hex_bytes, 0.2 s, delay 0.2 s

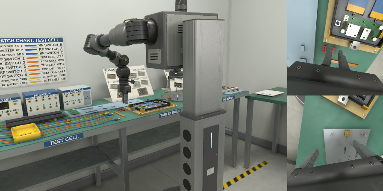R 251 318 1747, 0 100 0, -94 0 33, 110. L -145 371 1518, 0 100 1, 56 1 -83, 20. Base. Camera 434, -1 21 98, 100 4 0

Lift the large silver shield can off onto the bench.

80080080080080080000098F8C5851800800800A47800800800
